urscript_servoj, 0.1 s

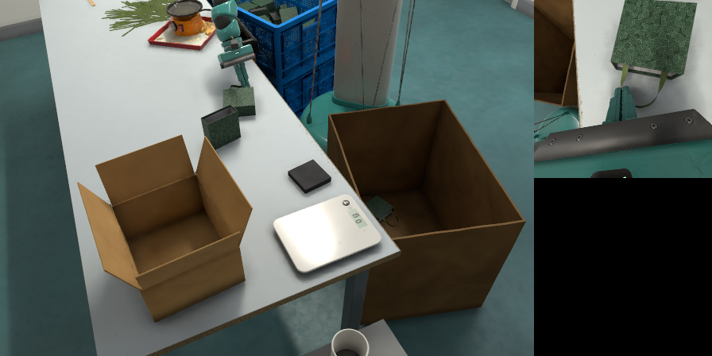R joints -8 7 26 19 76 -27 127, 669 -236 770, 35 42 -84, 76 -64 0, 2. Torso joints 695. Camera 1846 379 1667, -63 -30 -71, -38 92 -6
servoj([-0.1416, 0.1264, 0.4602, 0.3262, 1.3195, -0.4782, 2.2153])
rq_move(251)
set_torso([0.695])

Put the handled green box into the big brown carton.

servoj([-0.1355, 0.1272, 0.4629, 0.3299, 1.3242, -0.4815, 2.2252])
rq_move(254)
